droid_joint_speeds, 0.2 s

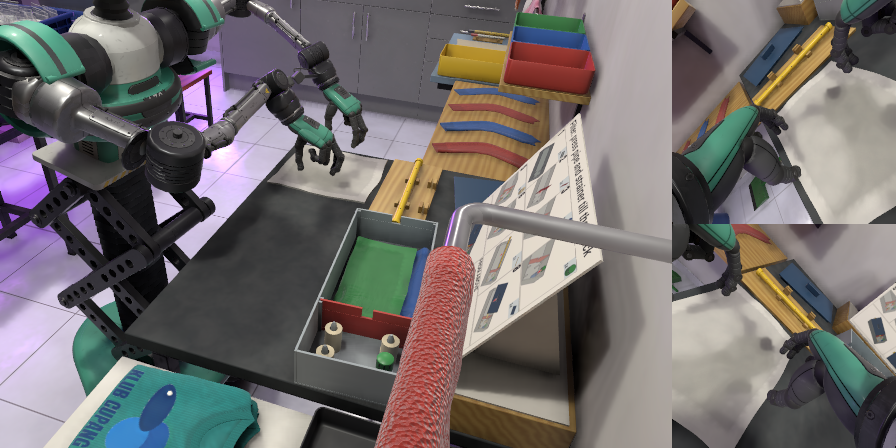R joints 81 -2 -87 96 37 -87 77, 413 197 62, 0 0 -100, 95 32 0, 62, tips 15 8 125, 23 85 125, 6 85 125, -10 40 66, -22 39 60. L joints 80 108 -87 132 65 -41 31, 397 374 60, 0 -1 -100, -100 8 0, 62, tips 15 -8 124, 23 -85 126, 6 -85 125, -10 -40 66, -21 -39 60. Torso joints 224. Base. Camera 909 -796 664, -33 75 -57, 90 43 4

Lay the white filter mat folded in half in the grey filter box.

[-0.09, 0.00, -0.09, -0.09, -0.10, 0.12, 0.01, 0.36, 0.000, 0.000, 0.000, 0.000, 0.000, 0.000, 0.000, 0.000, 0.000, 0.000, 0.000, 0.000, 0.000, 0.000, 0.000, -0.09, -0.08, -0.12, -0.07, -0.22, 0.15, 0.13, 0.36, 0.000, 0.000, 0.000, 0.000, 0.000, 0.000, 0.000, 0.000, 0.000, 0.000, 0.000, 0.000, 0.000, 0.000, 0.000, 0.000, 0.000, 0.000, 0.00]
